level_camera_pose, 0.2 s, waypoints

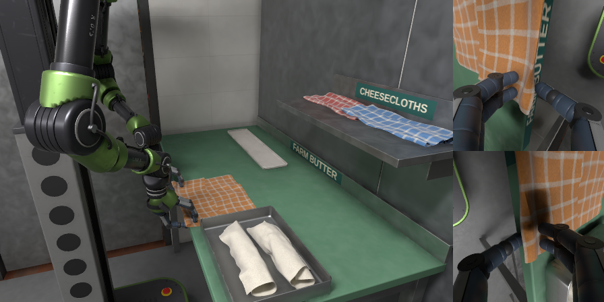R -131 591 826, 59 79 19, 75 -62 24, 18, tips 0 -14 144, 12 21 146, -12 21 147. L -205 591 1056, 59 79 19, -75 62 -25, 21, tips 0 17 144, 12 -21 147, -12 -21 146. Base. Camera 1393, 0 39 92, 100 1 0
R467648456559579519575438524018t500500500i500500500m500500500 L449648514559579519425562475021t500500500i500500500m500500500 B500500500

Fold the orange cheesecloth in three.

R467648456558579519575439525016t500498502i500495499m500496499 L448648514558579519425561475016t500499501i500505499m500505499
